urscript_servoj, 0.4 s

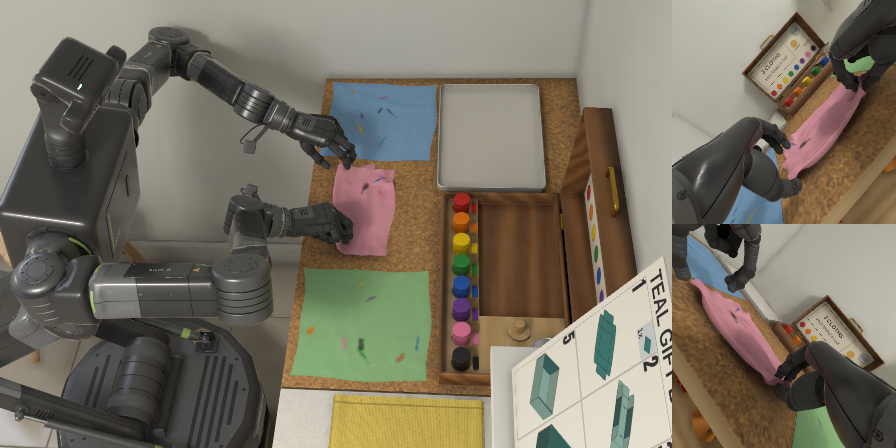R joints 103 2 -117 109 -162 81 -76, 497 103 23, 47 0 -88, 82 38 44, 0, tips 16 41 123, 24 56 125, 6 55 125, -10 43 56, -22 41 51. L joints 5 70 -8 134 25 -45 40, 477 295 48, 44 0 -90, -86 29 -42, 45, tips 16 -13 125, 24 -73 125, 6 -73 126, -10 -40 66, -21 -39 59. Torso joints 172. Base. Camera 713 -1015 1433, -12 63 -77, 99 10 -8
servoj([1.7933, 0.0355, -2.0382, 1.9031, -2.8249, 1.4196, -1.3350]) # right
rq_move(255) # right
set_thumb([0.016, 0.041, 0.123]) # right
set_index([0.024, 0.056, 0.125]) # right
set_middle([0.006, 0.055, 0.125]) # right
set_ring([-0.010, 0.043, 0.056]) # right
set_little([-0.022, 0.041, 0.051]) # right
servoj([0.0926, 1.2132, -0.1330, 2.3302, 0.4321, -0.7836, 0.6960]) # left
rq_move(136) # left
set_thumb([0.016, -0.013, 0.125]) # left
set_index([0.024, -0.073, 0.125]) # left
set_middle([0.006, -0.073, 0.126]) # left
set_ring([-0.010, -0.040, 0.066]) # left
set_little([-0.021, -0.039, 0.059]) # left
set_torso([0.172])
set_base([0.000, 0.000, 0.0000])

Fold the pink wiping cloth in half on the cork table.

rq_move(254) # right
set_thumb([0.016, 0.048, 0.121]) # right
set_index([0.023, 0.051, 0.124]) # right
set_middle([0.006, 0.052, 0.123]) # right
set_ring([-0.010, 0.042, 0.056]) # right
set_little([-0.021, 0.041, 0.051]) # right
servoj([0.4349, 1.2058, -0.3103, 2.2620, 0.7312, -0.9898, 0.5742]) # left
rq_move(157) # left
set_thumb([0.015, -0.020, 0.124]) # left
set_base([0.000, 0.000, -0.0003])
